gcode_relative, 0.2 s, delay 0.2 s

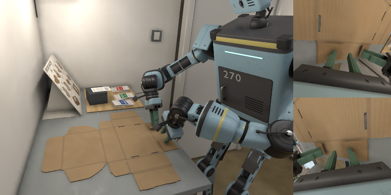R 443 -183 832, 10 47 -88, -18 -86 -48, 35. L 465 -72 832, -10 -49 -87, -19 -85 50, 35. Base. Camera 930 473 1301, -51 -78 -38, -85 53 5

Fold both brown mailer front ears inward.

T1 G91 G1 X-20.4 Y9.3 Z0.2 A0.0 B0.0 C0.0 S35.3
T2 G91 G1 X-20.4 Y9.0 Z-0.5 A0.0 B0.0 C0.0 S35.0
